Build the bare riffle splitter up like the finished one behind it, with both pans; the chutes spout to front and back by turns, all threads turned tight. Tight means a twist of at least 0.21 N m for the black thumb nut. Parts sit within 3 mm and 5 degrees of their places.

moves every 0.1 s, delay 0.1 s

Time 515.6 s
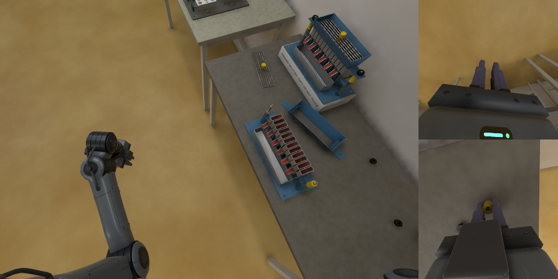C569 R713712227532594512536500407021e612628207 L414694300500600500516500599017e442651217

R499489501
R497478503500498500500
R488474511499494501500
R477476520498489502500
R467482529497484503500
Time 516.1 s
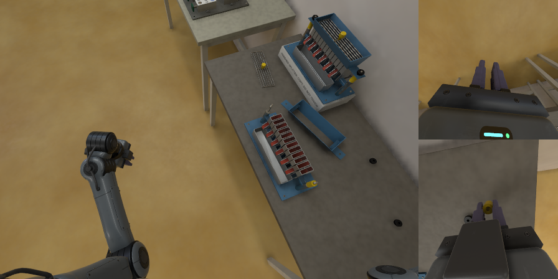C569 R708702232530594514544499410021e603635208 L414694300500600500516500599017e442651217

R462487534497481503500
R459490536497480503500
R458490537498479503500
R459490537499479503500
R459490537499479503500
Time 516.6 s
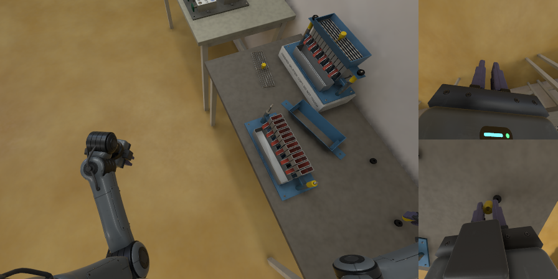C569 R686695251520596518574498433021e589642213 L414694300500600500516500599017e442651217

R459490538499479503500
R459490538500479502500
R459489537500479502500
R458489537501478502500
R459490537501479501500
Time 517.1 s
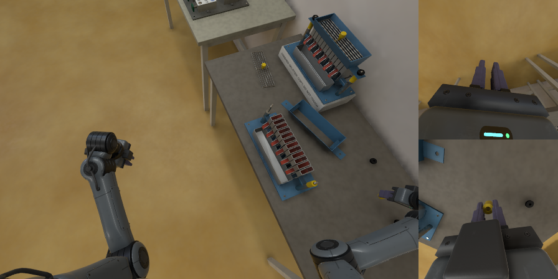C569 R665690269509597523593500463021e580644220 L414694300500600500516500599017e442651217

R459490537502479501500
R459489537502479501500
R459489537503480501500
R459489537503480501500
R459489537503479500500
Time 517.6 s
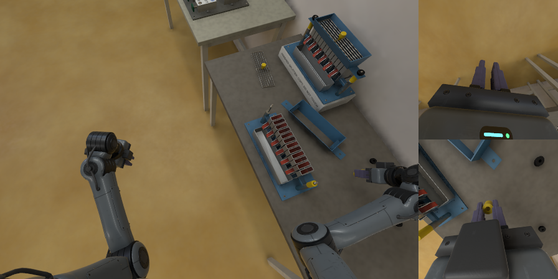C569 R640683291497596528600502506021e566643233 L414694300500600500516500599017e442651217

R460489537504479500500
R460489536504481500500
R460489536503487500500
R460489536502492500500
R460489535
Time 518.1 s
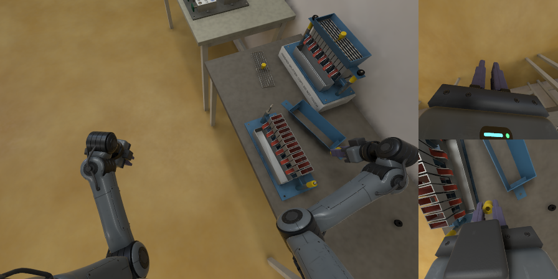C569 R617677311488594531594500535021e557640240 L414694300500600500516500599017e442651217

R461489535
R461490536
R461489536
R461488536
R461489536
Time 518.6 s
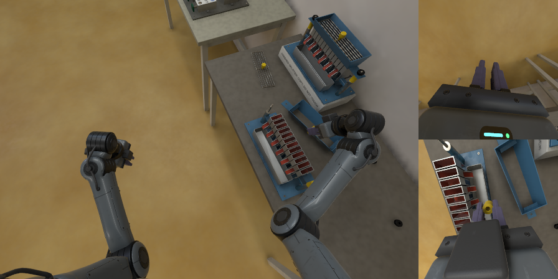C569 R595671331488594531593500535021e554639242 L414694300500600500516500599017e442651217

R461489535
R461489535
R461489536
R462489535
R466493531
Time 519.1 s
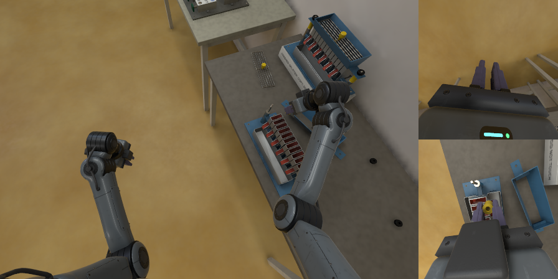C569 R574665351488594531594500535021e555633250 L414694300500600500516500599017e442651217

R471498526
R481507517
R490514508
R497511502
hold
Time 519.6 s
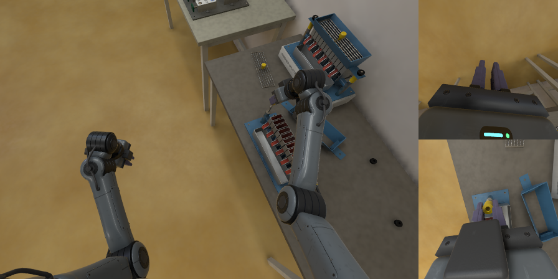C569 R564668359488594531593500535021e556630254 L414694300500600500516500599017e442651217

R500500501
hold
hold
R501501499
R501503499
R500505499
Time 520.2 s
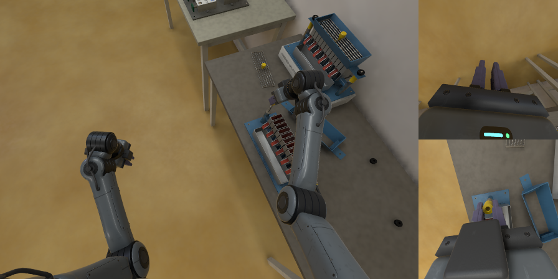C569 R564669359488594532594500535021e556630254 L414694300500600500516500599017e442651217

R500507500
R500512500
R500517500
R500526499
R501522499
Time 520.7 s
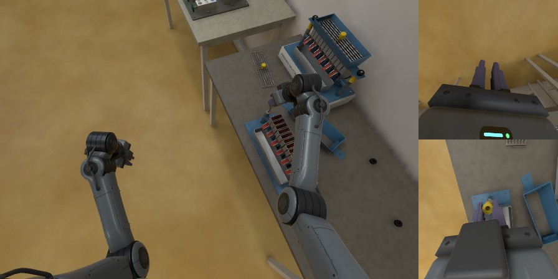C569 R564675359488594531593500535021e557631253 L414694300500600500516500599017e442651217

R501522500
R500521500
R500513501
R500508501
R500504501
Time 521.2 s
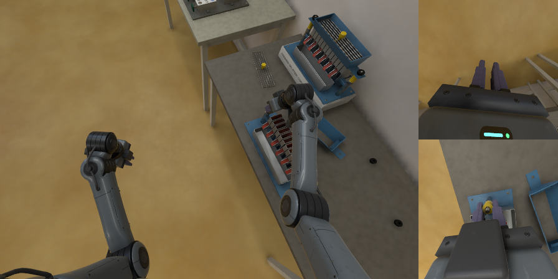C569 R564684358488594532593500536021e559631252 L414694300500600500516500599017e442651217

hold
hold
R500500500
hold
hold
hold
R500500500500500500511
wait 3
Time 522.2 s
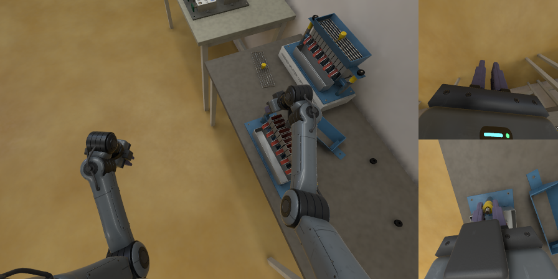C569 R564685358488594532593500535029e559631252 L414694300500600500516500599017e442651217

hold
hold
R500496501500500500494
R500488501
R501478499
R502469495
